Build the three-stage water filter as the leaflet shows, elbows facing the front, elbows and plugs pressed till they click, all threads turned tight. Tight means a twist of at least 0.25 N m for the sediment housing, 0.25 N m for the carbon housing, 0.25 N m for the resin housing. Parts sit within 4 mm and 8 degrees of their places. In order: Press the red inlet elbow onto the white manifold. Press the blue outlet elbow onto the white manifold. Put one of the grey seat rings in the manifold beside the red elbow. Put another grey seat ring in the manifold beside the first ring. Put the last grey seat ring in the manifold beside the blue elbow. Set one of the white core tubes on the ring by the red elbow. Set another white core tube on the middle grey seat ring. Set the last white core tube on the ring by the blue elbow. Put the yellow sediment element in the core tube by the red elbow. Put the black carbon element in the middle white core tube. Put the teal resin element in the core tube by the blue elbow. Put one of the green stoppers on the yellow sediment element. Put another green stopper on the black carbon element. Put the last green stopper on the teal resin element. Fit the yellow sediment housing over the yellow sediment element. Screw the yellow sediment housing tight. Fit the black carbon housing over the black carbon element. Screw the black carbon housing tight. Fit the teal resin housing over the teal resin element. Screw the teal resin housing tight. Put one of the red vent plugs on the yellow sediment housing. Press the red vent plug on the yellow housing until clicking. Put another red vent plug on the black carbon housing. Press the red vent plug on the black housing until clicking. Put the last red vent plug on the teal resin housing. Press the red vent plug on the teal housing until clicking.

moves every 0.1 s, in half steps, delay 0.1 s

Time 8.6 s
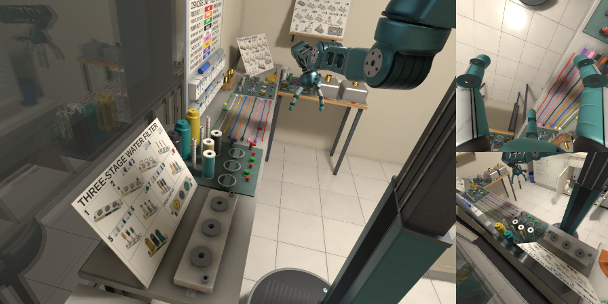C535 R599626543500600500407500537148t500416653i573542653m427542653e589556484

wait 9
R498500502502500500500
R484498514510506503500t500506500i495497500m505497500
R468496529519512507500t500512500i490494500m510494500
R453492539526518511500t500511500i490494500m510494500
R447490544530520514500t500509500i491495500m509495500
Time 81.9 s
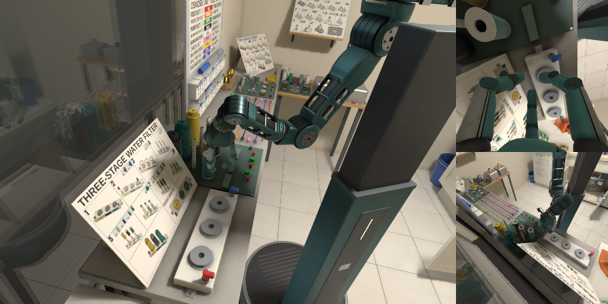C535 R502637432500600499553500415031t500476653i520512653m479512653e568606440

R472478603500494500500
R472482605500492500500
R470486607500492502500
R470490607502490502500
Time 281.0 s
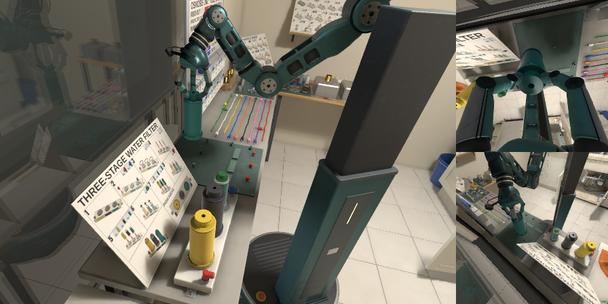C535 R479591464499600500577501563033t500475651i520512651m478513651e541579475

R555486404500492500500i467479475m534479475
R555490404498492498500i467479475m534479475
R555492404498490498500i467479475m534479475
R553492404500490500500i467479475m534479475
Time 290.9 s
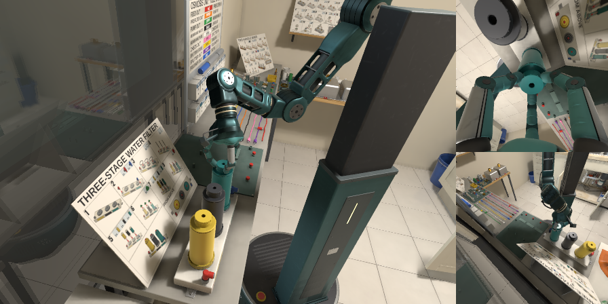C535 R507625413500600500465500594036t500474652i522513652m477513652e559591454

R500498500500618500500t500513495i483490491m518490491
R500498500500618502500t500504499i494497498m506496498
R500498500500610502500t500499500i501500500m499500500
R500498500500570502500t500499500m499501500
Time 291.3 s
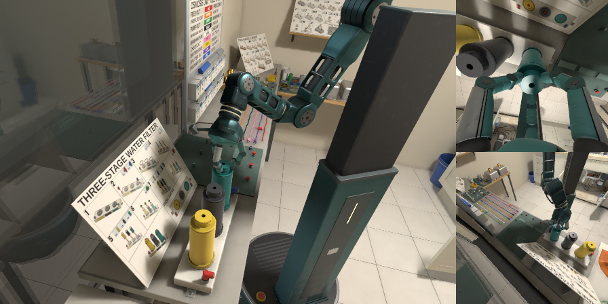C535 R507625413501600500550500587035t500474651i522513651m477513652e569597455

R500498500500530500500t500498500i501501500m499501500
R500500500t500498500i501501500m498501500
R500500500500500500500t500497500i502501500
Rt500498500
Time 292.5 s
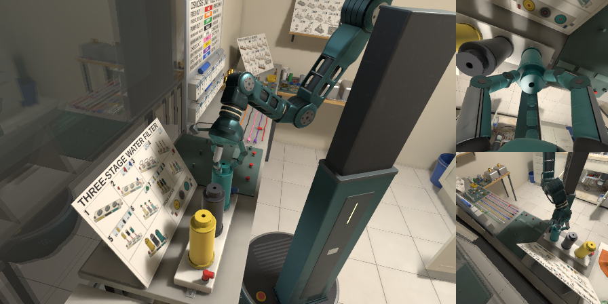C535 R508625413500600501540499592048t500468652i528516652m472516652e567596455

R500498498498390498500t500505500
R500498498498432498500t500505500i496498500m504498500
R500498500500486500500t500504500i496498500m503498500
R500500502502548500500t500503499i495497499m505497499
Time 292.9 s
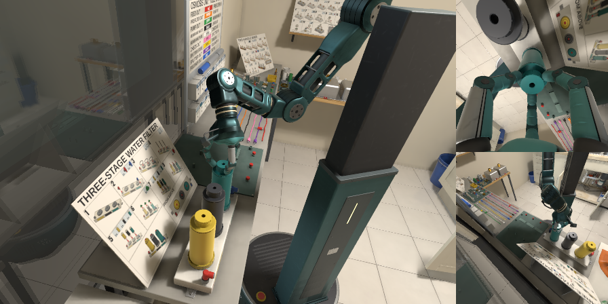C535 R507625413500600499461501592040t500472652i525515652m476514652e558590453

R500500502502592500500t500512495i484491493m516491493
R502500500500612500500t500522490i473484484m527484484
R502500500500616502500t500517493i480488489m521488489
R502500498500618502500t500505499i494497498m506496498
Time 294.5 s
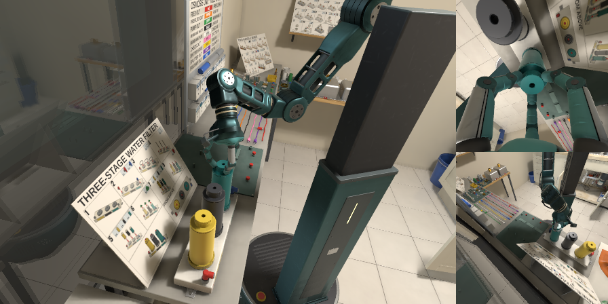C535 R507625413500600500460500592038t500473653i523514653m477514653e558590453

R500500502502592500500t500512495i486492493m516490492
R500498502500614500500t500514494i484491492m518489490
R500498502500618500500t500511496i487492494m515491493
R502498502500620502500t500504499i495497498m505497498
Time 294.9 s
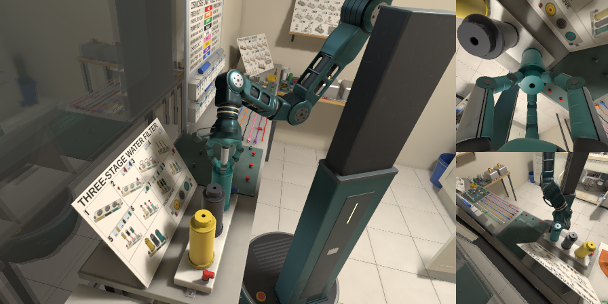C535 R507626413501600501510499599035t500474652i522513651m478513652e564594455

R502498502500612502500t500499500i501500500m499500500
R502498502498568502500t500499500i501501500m499501500
R500498500500516502500t500498500i502501500m498501500
R500500500502454502500t500498500i502501500m498501500
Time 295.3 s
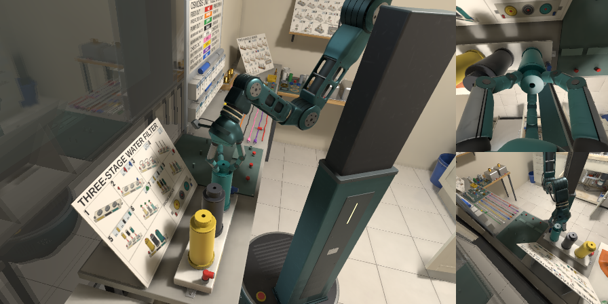C535 R507625413501600499572500569038t500472652i524514652m476514652e571597455

R500500500500410500500t500496500i503502500m497502500
R498500500500388500500
R498500500498382500500t500503500i498499501m503499500
R498500500498382500500t500505500
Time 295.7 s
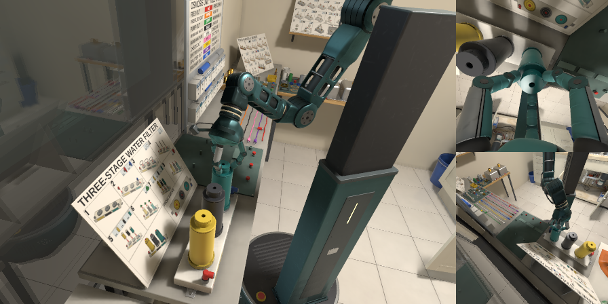C535 R508626413500600501530499595045t500468652i526515652m474515652e567596455

R500500500498390500500t500505500i496498500m504498500
R500498500500434500500t500503499i496498499m503498499
R500498500500486500500t500513495i483490492m517490492
R500500500500546498500t500522489i472484483m528484483
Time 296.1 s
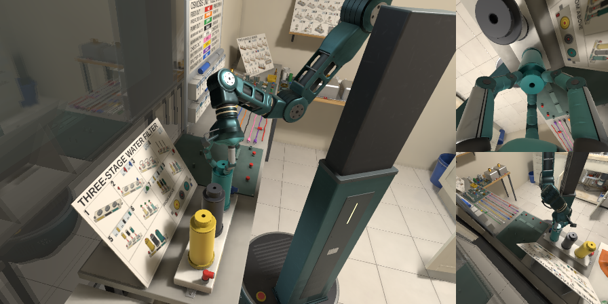C535 R507626413500600500461500592038t500473652i524514653m476514653e558591453

R500500500500590500500t500524488i470483481m530483481
R500500500500614500500t500522489i473484483m528484483
R502498500500618502500t500516493i480488489m521488489
R500498500500618500500t500506498i493496497m507496497
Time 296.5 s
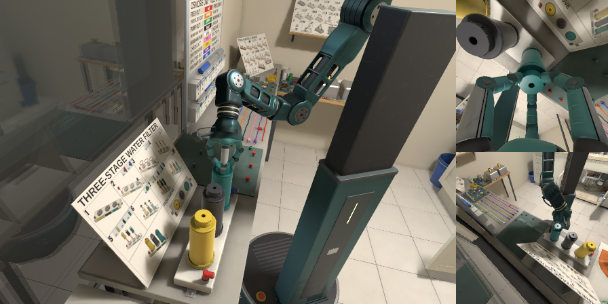C535 R507626413500600500500500600033t500475651i521512651m478512651e564595455

R500498498500610500500t500499500i501500500m499500500
R500498498500568500500t500499500m499501500
R500498500500514502500t500498500i501501500m499501500
R500500500502454500500t500498500i501501500m499501500
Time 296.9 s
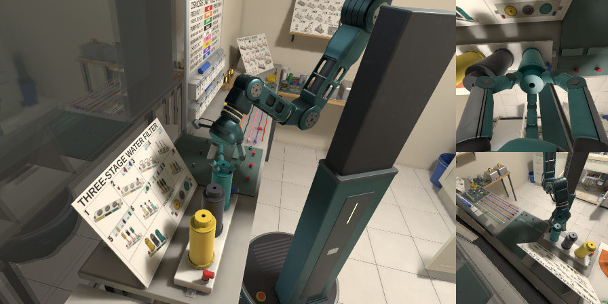C535 R507626413500600499572500569038t500473652i524514652m476514652e571598455

R500502500502410500500t500496500i503501500m498501500
R498502500500386500500t500497500
R500500500498382500500t500502500m502499500
R500498500498382500500m503498500
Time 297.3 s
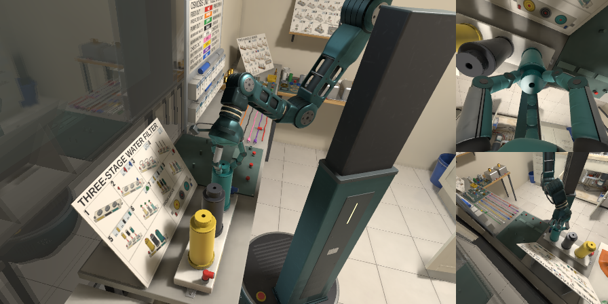C535 R507626413500600501530499596043t500469652i526515652m475515652e567596455

R500498500500390500500
R498500500500432498500m499500500
R498500500500486498500t500509497i487492495m512493495
R500500500500548500500t500520492i474485487m525485486
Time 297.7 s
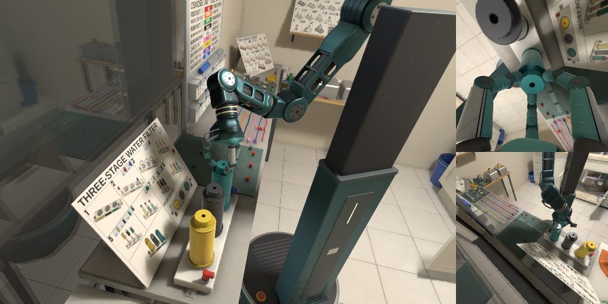C535 R507626413500600500460500592040t500472652i526515652m477514652e558590453

R500500502500592500500t500527486i467481479m534480477
R500500502500614500500t500526487i470483481
R500500502500618500500t500518492i479488489m524486487
R502498502502618502500t500506498i493496497m508495497
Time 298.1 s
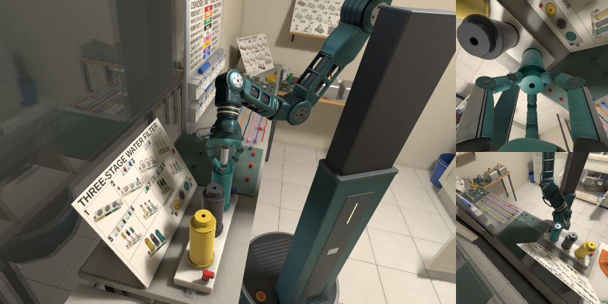C535 R507626413501600500510500599033t500475651i521512650m478513651e564594455

R502498502500610502500t500499500i501500500m499500500
R502498500500568502500t500498500i501501500
R502500500500516502500t500498500i502501500m499501500
R502500500500454500500t500498500i502501500m498501500
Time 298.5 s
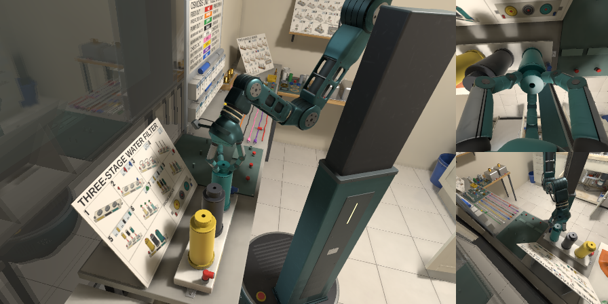C535 R507626413501600500572500569038t500472652i523513651m477513652e571598455

R500500502500410500500t500498500i502501500m497501500
R498500500500388500500t500498500
R498500500500382500500t500501501i500500501m502499500
R498500500500382500500t500503501i498499501m503498500
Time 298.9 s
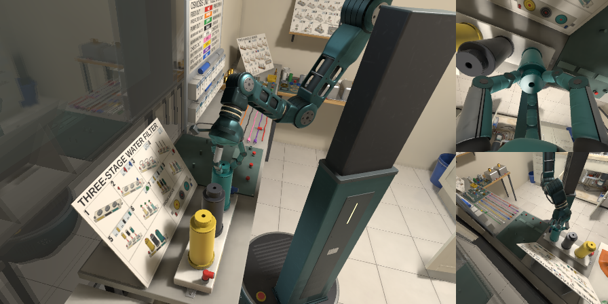C535 R508626413500600500530499596043t500470652i525515651m474515652e567596455

R498498500498392500500
R500498498498432500500t500501500i499500500m499500500
R500500500498486500500t500510496i488493495m513492495
R500500500500546500500t500520491i476486487m525485486
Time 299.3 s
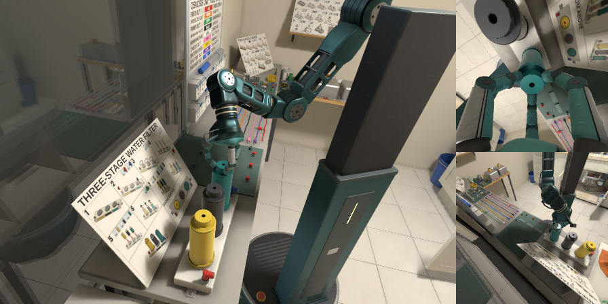C535 R507626413500600500461500592039t500472653i524514652m476514652e558591453

R500500500502592500500t500517493i479488490m522487489
R500500500500614500500t500517493i480488489m522487488
R500500500500618500500t500513494i484491492m518490491
R500500500500618500500t500505499i494497498m506496498
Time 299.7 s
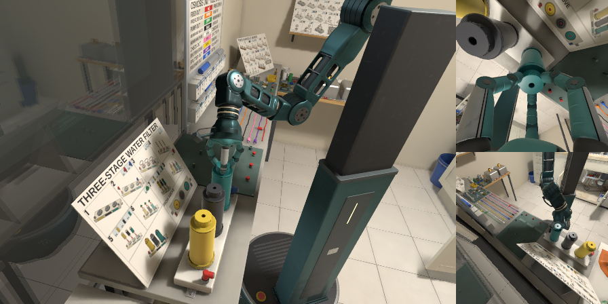C535 R507626413500600500511500599034t500474652i522512651m478513652e564595455

R500498500500610502500t500499500i501500500m499500500
R500498500500572502500t500499500i501501500
Rt500498500i501501500m499501500
R500500500500506500500t500498500i502501500m499501500
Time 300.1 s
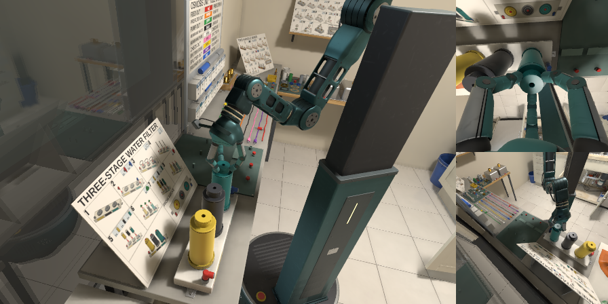C535 R507626413500600500573500568038t500473652i523513652m476514652e572598455

Rt500496500i503502500m498501500
Rt500498499m498501499
hold
Rt500499500m498501500
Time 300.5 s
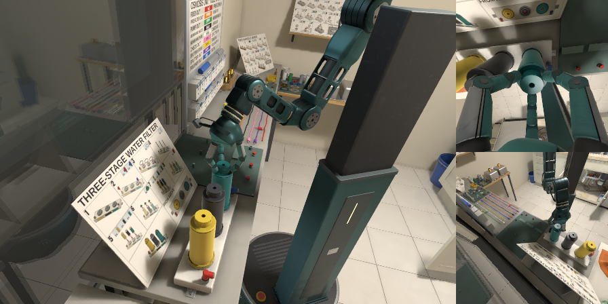C535 R507626413500600500575500566044t500469651i526515652m474515652e572598454

Ri501501501
R502502500t500498501m498501501
Ri502501501
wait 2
R500500500500496500500
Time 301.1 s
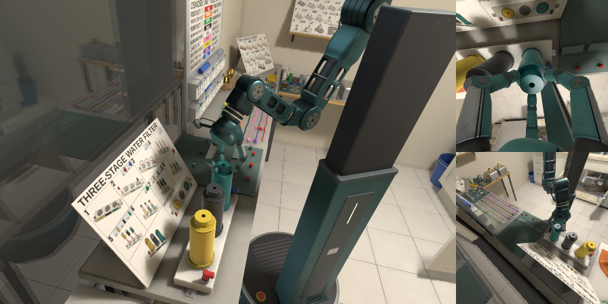C535 R508626413500600500575500566048t500468652i528516653m472516653e572598455

R500500500500484500500
R500500500500448500500
R500500500500410500500
R498500502500388500500
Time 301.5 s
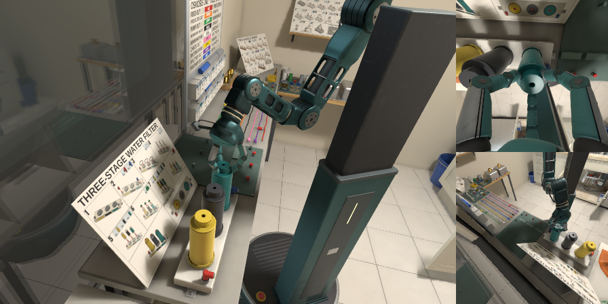C535 R508626413500600500557500582048t500468652i528516653m472516653e571597455

R498498500500382500500t500502500i497498500m503498500
R498500500500382500500t500504500i495497500m505497500
R498500498498390498500
R500498498498432498500t500504501i496498500m504498500
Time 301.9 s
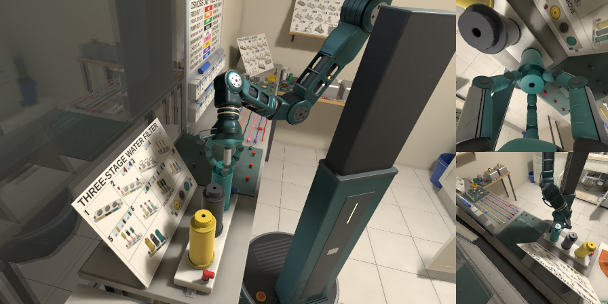C535 R508626413500600501479499598042t500470652i525515653m475515653e562593455

R500498500500486500500t500501500i496498499m503498499
R500500502502548500500t500511496i484491493m515491493
R500500502500592500500t500519490i474485485m525485485
R502500500500614500500t500521490i474485484m526485484
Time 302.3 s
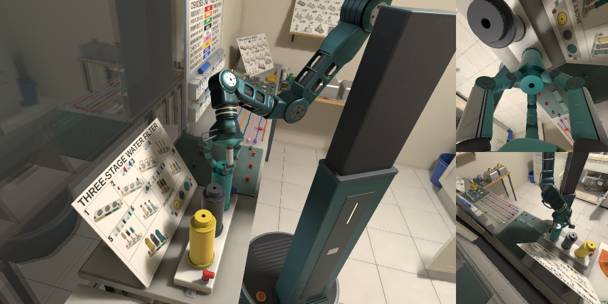C535 R507626413500600501472500596037t500473652i523513652m477513652e559592454

R502500500500618500500t500516493i480488489m520488489
R502498500500620502500t500505499i493496498m507496498
R502498500500612502500t500499501i501501501m499500501
R502498500498570502500t500498500i502501500m499501500
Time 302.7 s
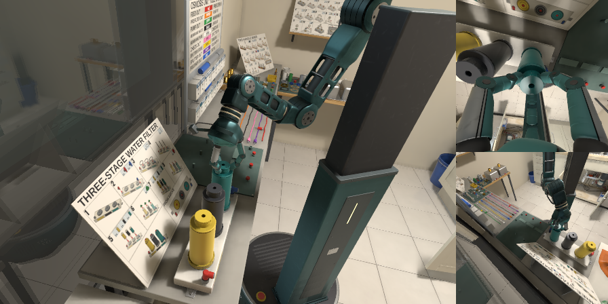C535 R507626413501600500558499582035t500473652i522513652m478513652e569597455

R502500498498516502500t500498500i502501500m498501500
R502500500500454502500t500497500i502501500m498501500
R500500500502410500500t500496500i503502500m496502500
R498500500500388500500
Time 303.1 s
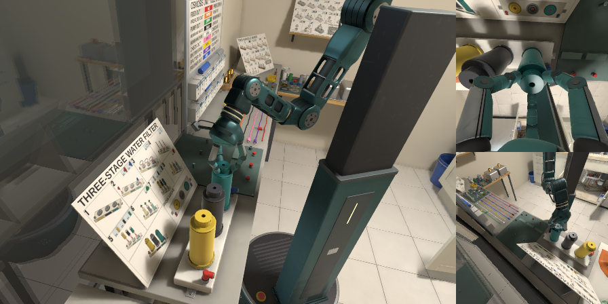C535 R508626413500600500557500582041t500470652i525514653m476514652e571597455

R498500500498382500500t500503500i497498500m502499500
R498500500498382500500
R498498500498390500500
R500498498500432500500t500499500i498499499m501500500
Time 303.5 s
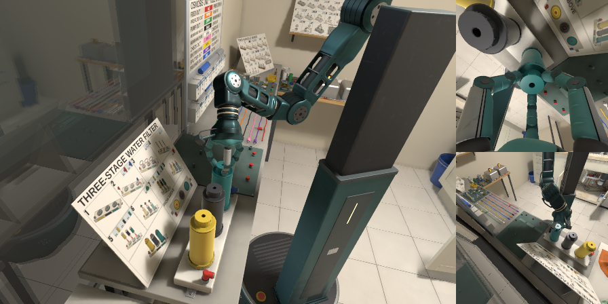C535 R508626413500600500479500598040t500471652i524514653m476514652e562593455

R500500498500486500500t500510496i486492493m513493494
R500500500500548500500t500520491i474485485m525486486
R502500500500592500500t500526487i467481478m532481479
R502500500500614500500i467481478m533481478
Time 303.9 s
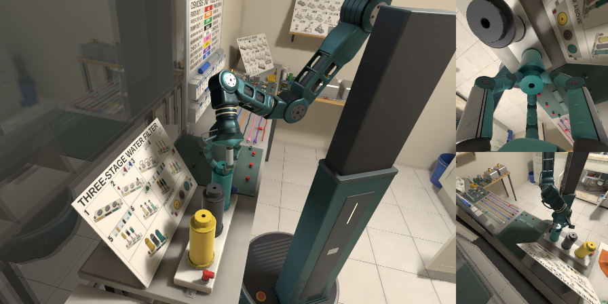C535 R507626413500600500480500598034t500474651i521512651m477513651e560592454

R502498500500618500500t500519491i475486485m525485485
R502498500500618500500t500507498i491495497m509495497
R502498498500610502500t500499500i501500500m499500500
R502498498500570502500t500499500i501501500m499501500
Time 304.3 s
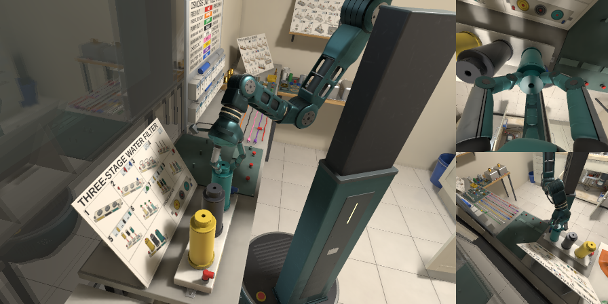C535 R507626413501600500558499582035t500474651i521512652m477513652e569597455

R500500498500516502500t500498500i502501500m498501500
R500500500500454500500t500498500m498501500
R500500502500410500500t500497500i501501500m498501500
R498500500500388500500t500498500i501501499
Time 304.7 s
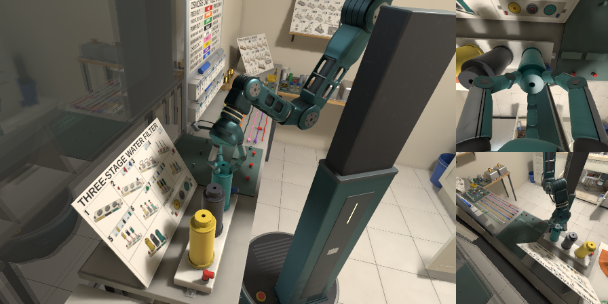C535 R508626413501600500557500582041t500471651i524514652m475514652e571597455

R498500498500382500500t500501501i501500500m502499500
R498500498500382500500m503498500
R498500500498390500500t500503501i501501501
R500498500498432498500t500501500m500500501
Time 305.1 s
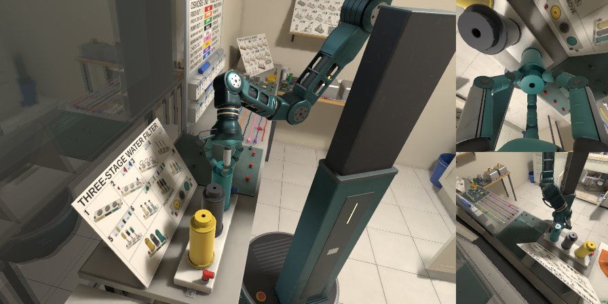C535 R507627413500600501479499598041t500471652i526515652m476514652e562593455

R500498500498486498500t500510496i487492495m512493495
R500500500500548500500t500520491i474485486m525486486
R500502502502592500500t500527486i466481478m533481477
R500500502502614500500t500525487i469482479
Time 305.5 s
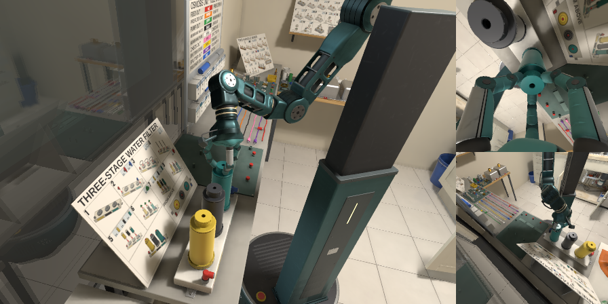C535 R507627413500600500480500598034t500475651i522513651m478513651e560592454

R502498502500618502500t500519491i476486486m525486485
R502498502500618502500t500506498i492495497m509495497
R502498502500610502500t500499500i501500500m499500500
R502498502500570502500t500498500i501501500m499501500
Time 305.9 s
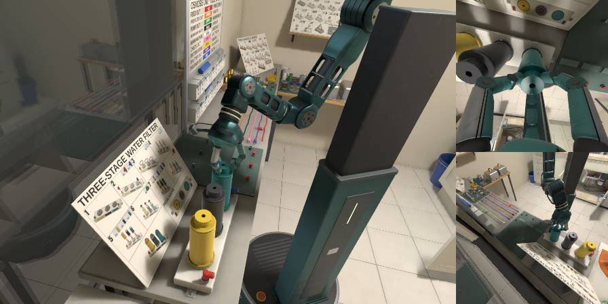C535 R507627413501600500558499582035t500475651i523513651m478513652e569597455

R502500500500516502500t500498500i502501500m498501500
R502500500500454500500t500498500i502501500m498501500
R500500502500410500500t500498500i502501500m498501500
R498500502500388500500
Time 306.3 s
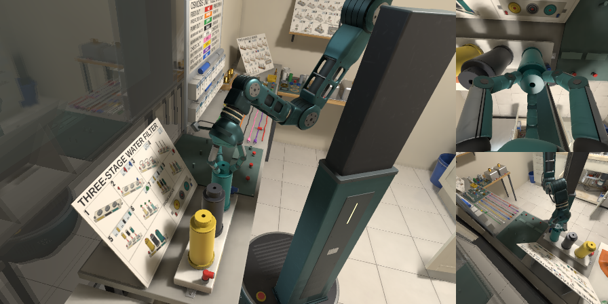C535 R508627413501600500557499582041t500471651i525515652m476514652e571597455

R498500500498382500500t500500501i499500501m501499501
R500500498498382500500t500502501i497499501m503498501
R500500498498390500500t500503501
R500498500500432500500t500502500i499500500m501500500
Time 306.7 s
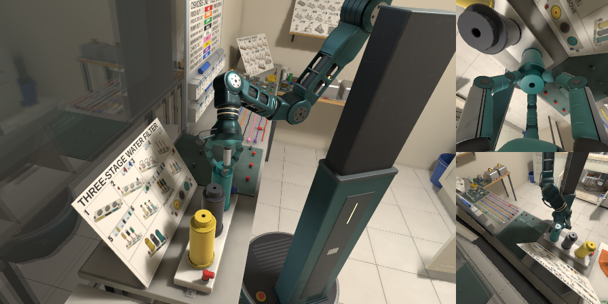C535 R508627413500600500479500598040t500471652i525514653m476514653e562593455

R498498500500486500500t500509496i487492494m513493494
R500500500500548500500t500519491i475485486m525485485
R500500500500592500500t500517493i477487488m524486487
R500498500500614500500t500517493i478487488m525486486
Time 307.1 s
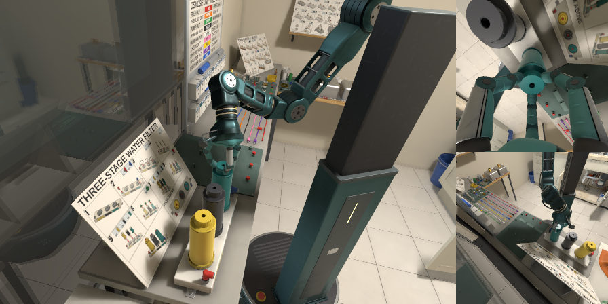C535 R508627413500600500480500598034t500475651i522513651m478513652e560592454

R500498500500618500500t500513495i482490492m519489491
R500498500500616500500t500504499i494496498m507496498
R500498500500608502500t500499500i501500500m499500500
R500498500500568502500t500499500i501501500m499501500
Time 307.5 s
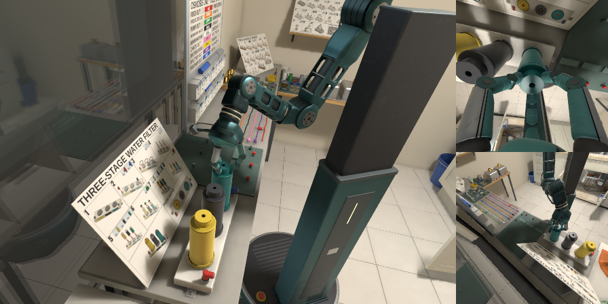C535 R507627413501600500558500581036t500474652i523513652m477513652e569597455

R500500500500516500500t500498499i501501499m499501499
R500502502500454500500t500498499i502501499m499501499
R500502502500410500500t500497500i502501500m498501500
R500500500500386500500i502501500m498501500
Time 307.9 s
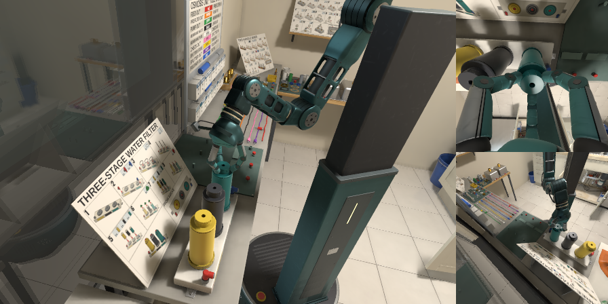C535 R508627413500600500557500582040t500472651i525514651m475514652e571598455

R500498500500382498500t500499502i500500502m501499501
R500500500500382498500t500502501i498499501m503498500
R498500500498390500500t500503501
R498500498498432500500t500501500i499499500m501500500
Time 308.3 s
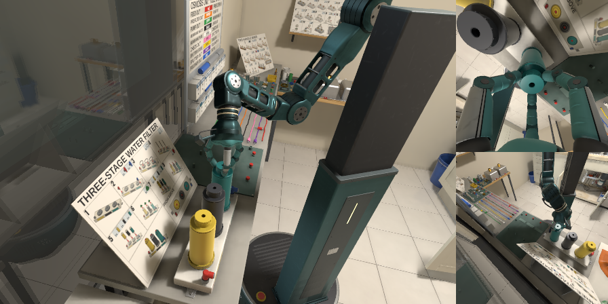C535 R508627413500600500479500598041t500471652i525515653m476514652e562593455

R500498500500486500500t500510496i486492494m513492494
R500500500500546500500t500520491i474485486m525485486
R500500500500590500500
R502500502500614500500
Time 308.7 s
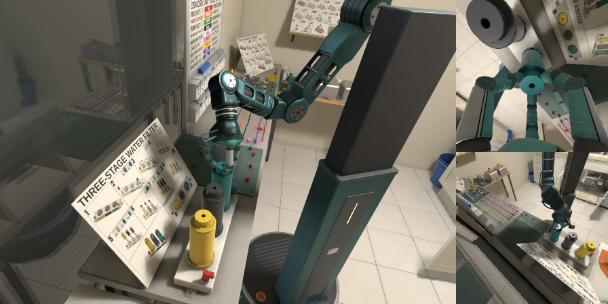C535 R507627413500600500480500598034t500475651i522513652m478513651e560592454

R502500502500618500500t500513495i482490491m518490491
R502500502500618500500t500504499i494496498m506496498
R502498500500612502500t500499500i501500500m499500500
R502498500500574502500t500499500m499501500
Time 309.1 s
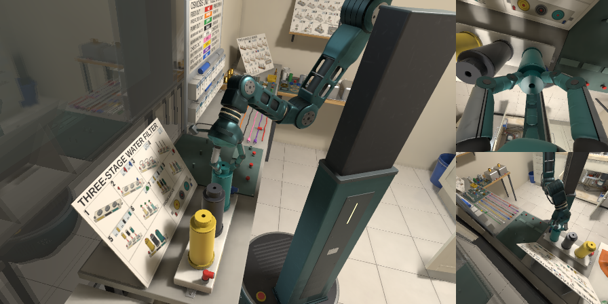C535 R507627413501600500558500582035t500474652i523513652m478513652e569597455

Rt500498500i501501500m499501500
Rt500498500i501501500m498501500
Rt500497500i502501500m497502500
Rt500498499i502501499
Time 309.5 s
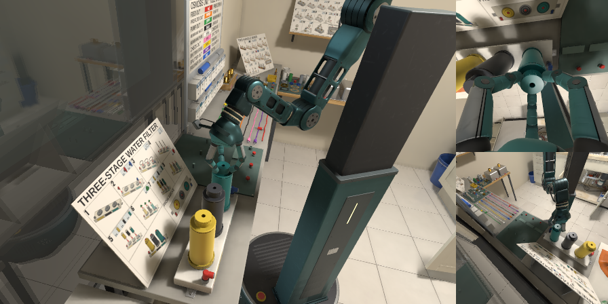C535 R507627413500600499575500567041t500471652i525515652m476514652e572598455

hold
Rt500499500i502501500m498501500
R500500500500496500500t500498501
R500500500500486500500
R500500502500448500500t500498501
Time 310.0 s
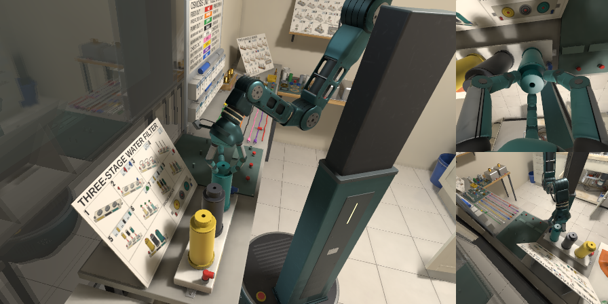C535 R508627413500600500574500567046t500469652i527516652m473516652e572598455

R500500502500410500500i501501500
R498500500500388500500m499501500
R498500500500384500500t500502500i498499500m501499500
R498500500498382500500t500505500i496498500m503498500
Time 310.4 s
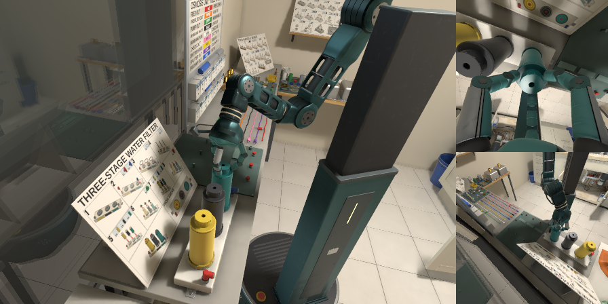C535 R508627413500600501530499596048t500467652i528516652m472516652e567596455

R498500498498390500500
R500498498498432500500t500505500i496498500m503498500
R500498500500486500500i497498500m503498500
R500500502500548500500t500501500i499500500m501500500
